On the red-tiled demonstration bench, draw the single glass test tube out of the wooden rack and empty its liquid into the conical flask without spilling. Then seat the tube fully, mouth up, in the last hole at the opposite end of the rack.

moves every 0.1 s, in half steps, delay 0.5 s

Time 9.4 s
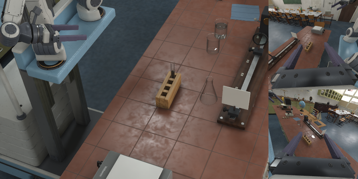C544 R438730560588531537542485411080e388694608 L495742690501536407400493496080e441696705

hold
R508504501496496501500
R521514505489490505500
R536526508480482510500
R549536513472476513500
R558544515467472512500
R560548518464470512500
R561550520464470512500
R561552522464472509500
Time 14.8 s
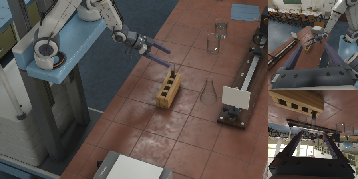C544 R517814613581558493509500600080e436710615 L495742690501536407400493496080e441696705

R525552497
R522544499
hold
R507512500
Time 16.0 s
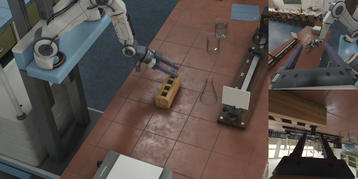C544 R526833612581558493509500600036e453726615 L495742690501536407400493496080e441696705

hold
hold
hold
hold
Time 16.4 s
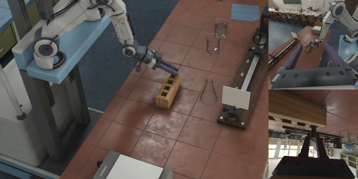C544 R526833612581558493509500600018e453726615 L495742690501536407400493496080e441696705

R500480500
R500458500
R500432500
R500416500502500499500
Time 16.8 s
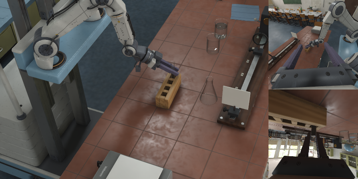C544 R526833612581558493509500600018e453726615 L495742690501536407400493496080e441696705

R513400498506500498500
R531396495513500498500
R560424491525502497500
R582464487536504496500
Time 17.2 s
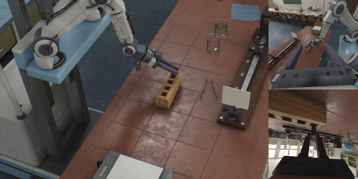C544 R526830612581558493509500600018e451724615 L495742690501536407400493496080e441696705

R591498483544506495500
R586510482545508494500
R574514483545510497500
R565512487546512499500
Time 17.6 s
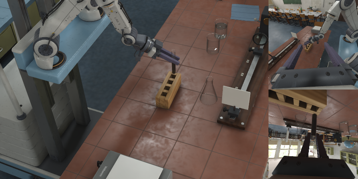C544 R528815612582558495509497600018e441713613 L495742690501536407400493496080e441696705

R556512489544512500500
R550510491543512501500
R545508490541514502500
R540506491540514503500
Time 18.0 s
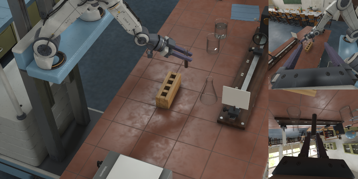C544 R543811609583556505512474596018e445717608 L495742690501536407400493496080e441696705

R534506492537512503500
R531506492534510502500
R530506493531510502500
R529504492530510503500
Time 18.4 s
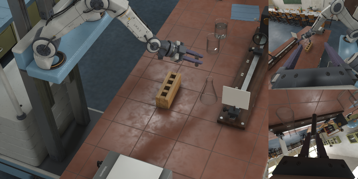C544 R553813607584553514518450585018e452724603 L495742690501536407400493496080e441695705

R526504491528510504500
R524504492525508504500
R521504495522506503500
R518504497518506501500
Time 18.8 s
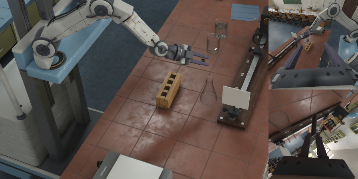C544 R560814606584551519525433570018e455729601 L495742690501536407400493496080e441696705

R510502497511504502500
R504500499506502501500
hold
hold
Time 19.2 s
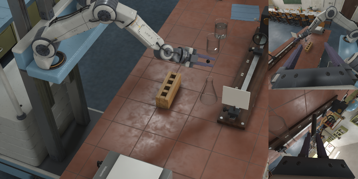C544 R564815604584549523530423556018e458734598 L495742690501536407400493496080e441696705

hold
R500502497507504500500
R502508493516508501500
R502516489526512501500
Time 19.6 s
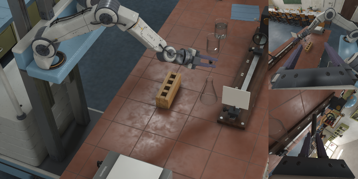C544 R567816604584548525532419549018e459736597 L495742690501536407400493496080e441696705

R503524488533516501500
R505532489538518502500
R506538491538518502500
R505528494534516500500
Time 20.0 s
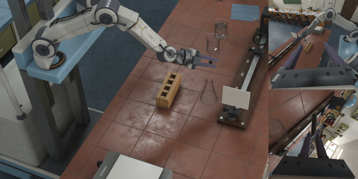C544 R567816604584548525532418547018e459736597 L495742690501536407400493496080e441696705

R503516498527512500500
R502504499520508500500
R502498499516506501500
R502496499512504499500
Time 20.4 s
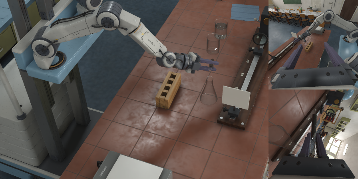C544 R567820602586544526536412529018e461740596 L495742690501536407400493496080e441696705

R503496500510504500500
R502496499508504501500
R502496499508504501500
R500496500507504500500
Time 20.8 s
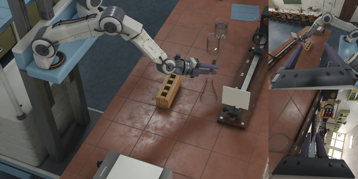C544 R568823601588540526538408510018e463745595 L495742690501536407400493496080e441696705

R501496502509504499500
R501496502509504499500
R501496502510502500500
R503496500510502500500
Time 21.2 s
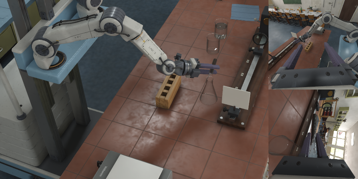C544 R568823601589538526539408503018e463745594 L495742690501536407400493496080e441696705

R502496499510502500500
R502496499509504499500
R502496499507504500500
R502498499507504500500
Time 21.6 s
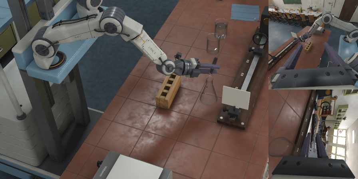C544 R569822601589536526538408497018e463745595 L495742690501536407400493496080e441696705

R502496499510504500500
R500496500510502500500
R500496500510502500500
R502496499510502500500
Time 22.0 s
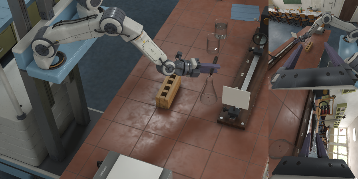C544 R569821601590535527538408491018e463745594 L495742690501536407400493496080e441696705

R502496499510504500500
R502496499510504500500
R502496499510504500500
R502494499512504499500
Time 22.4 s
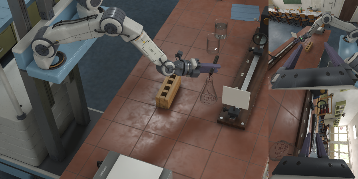C544 R569821601590533526538409485018e463746594 L495742690501536407400493496080e441696705

R500492497514504499500
R502490496520506497500
R502490493526508498500
R502488493533508498500
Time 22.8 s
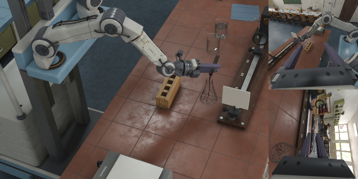C544 R570820601591532527538410479018e463746594 L495742690501536407400493496080e441696705

R501484492538508497500
R501482492542508497500
R503484490544508495500
R502484489544508495500
